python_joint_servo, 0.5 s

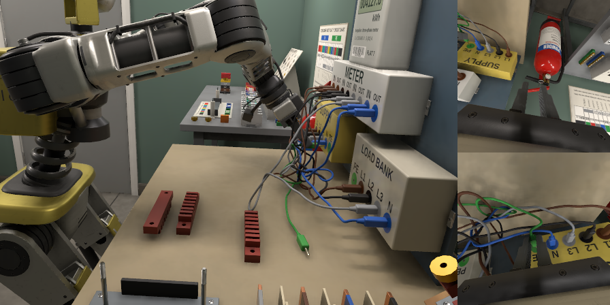R joints 107 0 -111 84 70 -71 95, 542 49 92, 62 -5 -79, 8 100 -1, 12. L joints 135 72 -109 112 89 -75 35, 482 327 266, 64 -5 -77, 8 100 0, 22. Torso joints 355. Base. Camera 306 -764 334, 5 95 -32, 100 -4 4
right.servo_j([1.871, 0.004, -1.940, 1.473, 1.220, -1.243, 1.665])
right.gripper.move(0.012)
left.servo_j([2.364, 1.265, -1.902, 1.952, 1.548, -1.306, 0.620])
left.gripper.move(0.022)
torso.move(0.355)
base.move(0.000, 0.000, 0.000)

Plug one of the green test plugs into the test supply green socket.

right.servo_j([1.854, 0.005, -1.948, 1.445, 1.209, -1.226, 1.646])
right.gripper.move(0.000)
